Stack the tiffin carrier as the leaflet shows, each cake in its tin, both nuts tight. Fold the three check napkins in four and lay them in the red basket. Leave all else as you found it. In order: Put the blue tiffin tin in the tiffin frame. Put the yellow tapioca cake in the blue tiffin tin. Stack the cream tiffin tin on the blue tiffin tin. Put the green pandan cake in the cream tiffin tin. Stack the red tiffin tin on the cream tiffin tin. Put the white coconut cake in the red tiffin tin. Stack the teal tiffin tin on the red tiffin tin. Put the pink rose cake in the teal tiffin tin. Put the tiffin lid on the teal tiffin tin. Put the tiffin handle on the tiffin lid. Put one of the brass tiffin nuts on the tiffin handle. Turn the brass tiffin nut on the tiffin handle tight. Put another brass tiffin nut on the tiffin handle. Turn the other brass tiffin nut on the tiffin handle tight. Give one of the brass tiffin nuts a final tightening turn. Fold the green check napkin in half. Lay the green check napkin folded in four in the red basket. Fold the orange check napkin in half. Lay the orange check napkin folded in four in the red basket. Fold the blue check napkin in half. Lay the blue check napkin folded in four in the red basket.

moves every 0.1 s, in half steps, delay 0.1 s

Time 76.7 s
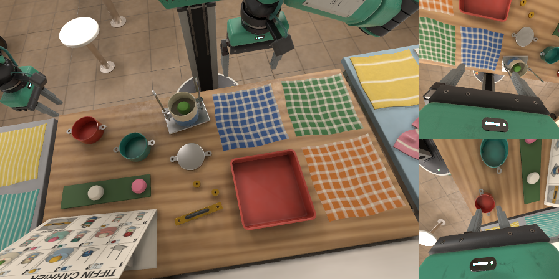C569 R366626324501600500504500400034e319566405 L517599334501600500401501486110e597584363

R428554479500490502500
R446574487498492502500
R468588492498494502500
R486594498498496500500
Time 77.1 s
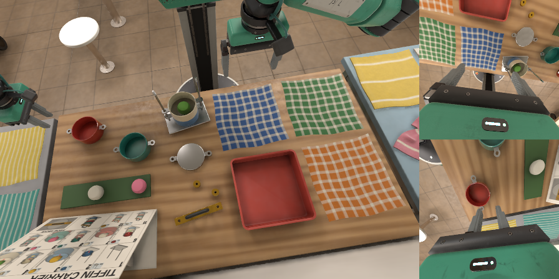C569 R353643320500600500511500401031e319567405 L517599334501600500401501486110e597584363

R498598502
R502598502e509498462 Le498500498
R502590502
R502572500
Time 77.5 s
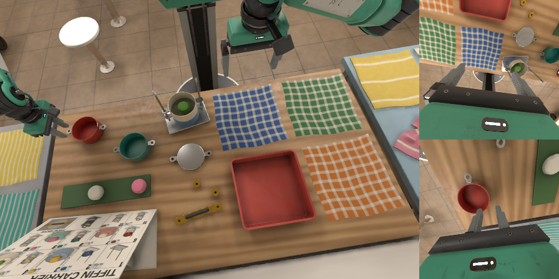C569 R353661320501600499511499401031e321567399 L517599334501600500401501486110e597584363

R502554506
R502532504500498500500
R502512504
hold
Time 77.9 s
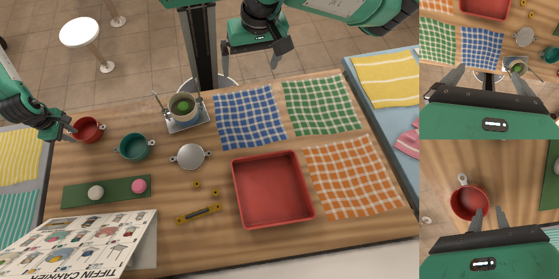C569 R353669320500600500512500401031e322568395 L517599334501600500401501486110e597584363

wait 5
R502496502
hold
hold
hold
R502504502500500500496
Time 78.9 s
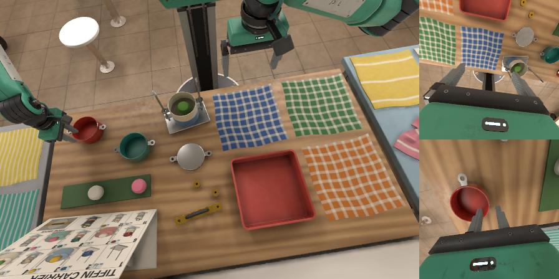C569 R354669320501600500512500401031e322568395 L517599334501600500401501486110e597584363

R504510502500500502491
R504522504500502502500
R504532504
R502540504
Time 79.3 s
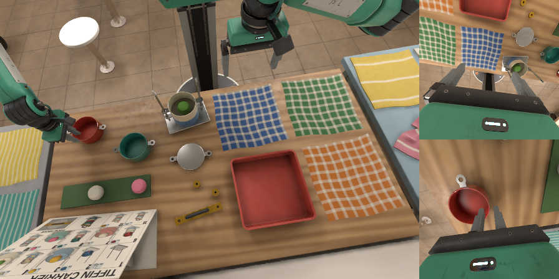C569 R354674320500600500511500401022e323569392 L517599334501600500401501486110e597584363

R504540504
R502536502
R502532502
R502522502
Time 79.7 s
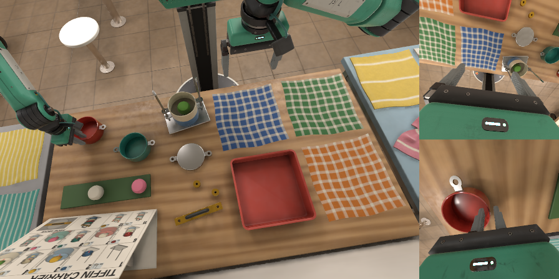C569 R354682320500600500511500401022e325570388 L517599334501600500401501486110e597584363

R502512502
hold
hold
hold
R502498502500500500478
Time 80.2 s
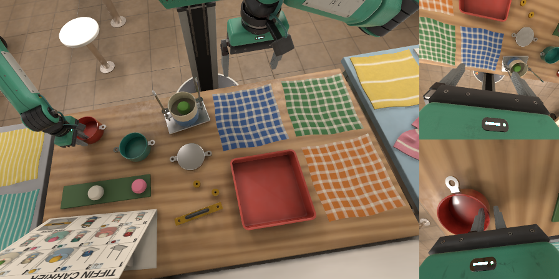C569 R354684320500600500511500401022e325571387 L517599334501600500401501486110e597584363

hold
hold
hold
hold
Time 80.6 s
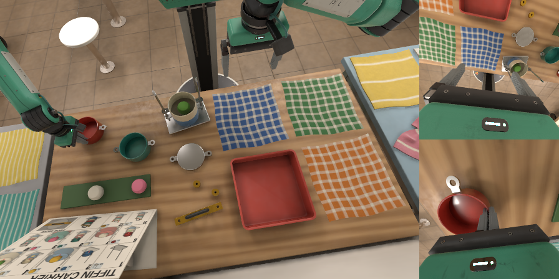C569 R354684320500600500511500401002e325571387 L517599334501600500401501486110e597584363

hold
R500484504
R500468504
R502442502
R506420502
R514406506
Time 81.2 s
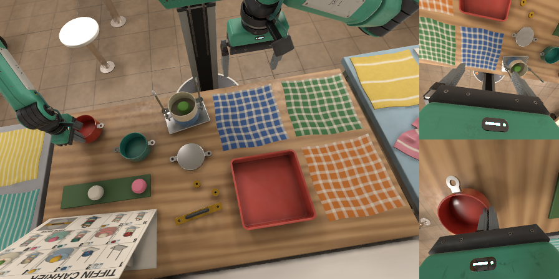C569 R354676320500600500511500401002e323569393 L517599334501600500401501486110e597584363

R524406506
R536410506
R544414507
R548416509
